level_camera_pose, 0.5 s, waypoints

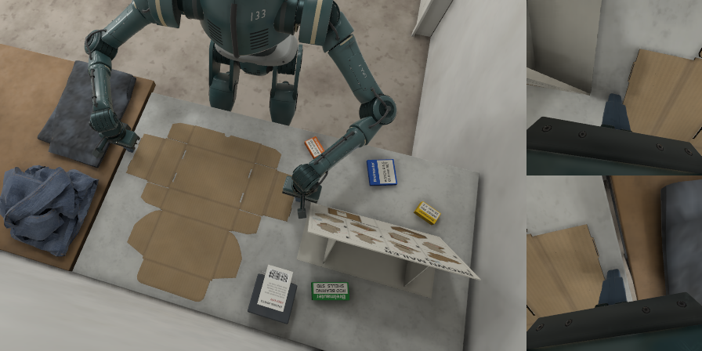R -487 1139 501, 0 100 0, -95 0 31, 0. L 98 1139 318, -1 100 0, -95 -1 30, 0. Base. Camera 1951, -2 94 33, 100 2 0
R378785375500600500405500531000 L524785329499600500405499530000 B500500500

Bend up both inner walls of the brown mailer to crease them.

R381784374500600501405500530000 L521784330499600500405499530000
